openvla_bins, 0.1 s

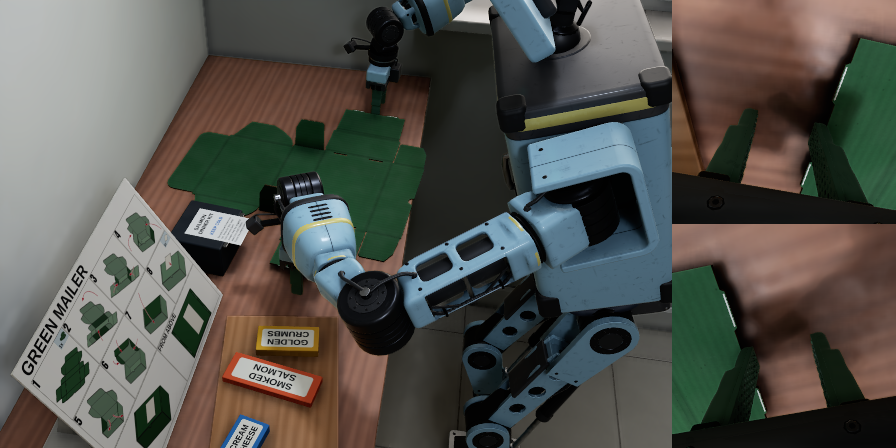R 104 -292 1997, -3 74 67, 27 -63 72, 43. L -66 103 1553, -2 75 67, 27 -64 72, 43. Base. Camera 1982, 2 -74 -67

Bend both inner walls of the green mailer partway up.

127 125 121 128 128 128 102 129 121 126 128 128 128 101 128 128 128
